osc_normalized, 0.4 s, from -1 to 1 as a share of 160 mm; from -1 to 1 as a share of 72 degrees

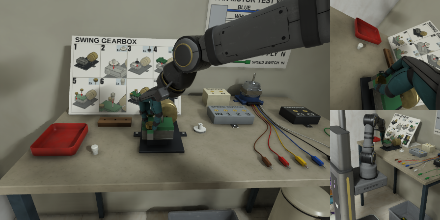R 395 318 938, 0 -1 -100, 73 68 -1, 9, tips 15 24 104, 12 54 106, 6 38 53. Base. Camera -33 319 1179, 90 -8 -42, -7 -100 4

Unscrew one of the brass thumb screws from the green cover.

[0.000, 0.001, 0.007, 0.007, 0.005, 0.589, 1.00, -0.004, -0.009, -0.001, -0.002, -0.001, -0.011, 0.000, 0.000, 0.000, 0.000, 0.000, 0.000]
